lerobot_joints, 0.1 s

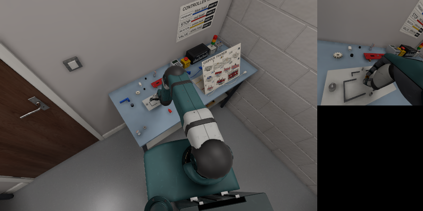R joints -5 90 81 -34 29, 637 81 76, 14 31 -94, 95 -30 4, 1, tips 15 35 124, 16 58 126, 7 44 69. Torso joints 936. Base. Camera 5 163 1091, 48 -8 -87, -15 -99 0
{"j1.pos": -5.1, "j2.pos": 89.6, "j3.pos": 80.6, "j4.pos": -33.6, "j5.pos": 29.1, "grip.pos": 1, "thumb_x.pos": 15.1, "thumb_y.pos": 35.3, "thumb_z.pos": 124.1, "index_x.pos": 16.3, "index_y.pos": 57.9, "index_z.pos": 125.6, "middle_x.pos": 6.6, "middle_y.pos": 43.6, "middle_z.pos": 68.5, "t1.pos": 936.5, "forward.pos": 0.0, "left.pos": 0.0, "turn_left.pos": 0.0}

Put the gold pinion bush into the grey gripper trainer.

{"j1.pos": -5.0, "j2.pos": 90.7, "j3.pos": 79.4, "j4.pos": -33.5, "j5.pos": 29.0, "grip.pos": 0, "thumb_x.pos": 17.1, "thumb_y.pos": 38.3, "thumb_z.pos": 124.1, "index_x.pos": 16.3, "index_y.pos": 54.8, "index_z.pos": 124.4, "middle_x.pos": 6.5, "middle_y.pos": 43.5, "middle_z.pos": 68.8, "t1.pos": 936.5, "forward.pos": 0.0, "left.pos": 0.0, "turn_left.pos": 0.0}
